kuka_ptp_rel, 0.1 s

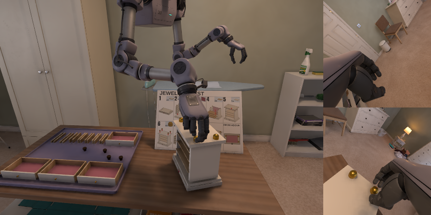R joints -1 21 90 -7 -64 51, 454 -477 1033, -1 -1 -100, 71 -70 0, 26, tips 15 27 124, 22 67 125, 5 67 125, -11 40 65, -27 37 59. L joints -3 8 129 6 -83 0, 447 299 1191, 10 6 -99, -99 8 -10, 25, tips 15 -27 124, 22 -67 125, 5 -66 125, -13 -67 122, -32 -68 110. Torso joints 734. Base. Camera 620 -991 1329, -47 81 -35, 87 50 -2

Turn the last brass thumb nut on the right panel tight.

R: PTP_REL {A1 -1.31, A2 3.61, A3 0.78, A4 10.39, A5 4.01, A6 -12.71}
R: GRIP(25.3)
L: PTP_REL {A1 0.01, A2 -0.07, A3 -0.01, A4 -0.04, A5 0.00, A6 -0.03}
L: GRIP(24.8)
